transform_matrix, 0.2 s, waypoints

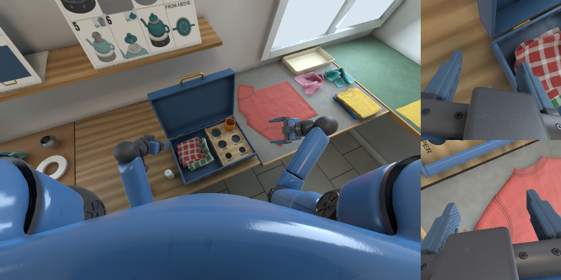R 474 -311 129, 34 53 -78, 89 8 45, 93. L 408 244 138, 56 -14 -82, -23 -97 0, 75. Base. Head 0 63. Camera 93 -1 783, 45 0 -89, 0 -100 0
right matrix: -0.297 0.890 0.345 0.474 0.847 0.079 0.526 -0.311 0.442 0.448 -0.777 0.129; gripper: 0.093
left matrix: 0.794 -0.231 0.562 0.408 -0.186 -0.973 -0.137 0.244 0.579 0.005 -0.815 0.138; gripper: 0.075
base: 0.000 0.000 0.000
head: 0.002 1.099

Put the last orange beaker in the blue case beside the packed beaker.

right matrix: -0.297 0.891 0.344 0.475 0.847 0.079 0.526 -0.311 0.441 0.447 -0.778 0.128
left matrix: 0.779 -0.298 0.552 0.424 -0.246 -0.955 -0.169 0.293 0.577 -0.004 -0.817 0.133; gripper: 0.078
